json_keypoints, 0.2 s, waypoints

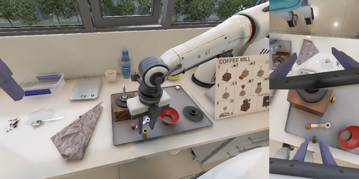R 338 -168 76, 0 0 -100, -5 -100 0, 41. L 380 179 331, 0 0 -100, 0 100 0, 128. Base. Camera 148 -35 466, 70 -31 -64, -41 -91 0
{"right": {"points": [337.5, -168.2, 196.1, 339.4, -138.2, 76.1, 336.6, -198.7, 76.2]}, "left": {"points": [380.4, 179.3, 451.2, 380.4, 253.2, 331.1, 380.4, 105.2, 331.2]}, "base": [0.0, 0.0, 0.000]}

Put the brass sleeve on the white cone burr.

{"right": {"points": [338.0, -168.3, 196.6, 339.7, -138.3, 76.5, 337.0, -198.8, 76.6]}, "left": {"points": [380.4, 179.1, 451.2, 380.4, 253.1, 331.2, 380.4, 105.1, 331.2]}, "base": [-0.1, 0.0, 0.000]}
